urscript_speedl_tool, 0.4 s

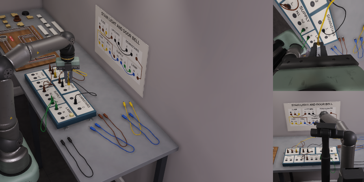R -262 975 1378, 2 100 -7, 98 0 22, 11. Base. Camera 1168, 5 59 80, 100 -9 0

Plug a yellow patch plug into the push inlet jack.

speedl(in_tool([0.232, -0.046, -0.028, 0.02, 0.35, 0.00]), a=5)
rq_move(255)
set_base([0.000, 0.000, 0.000])
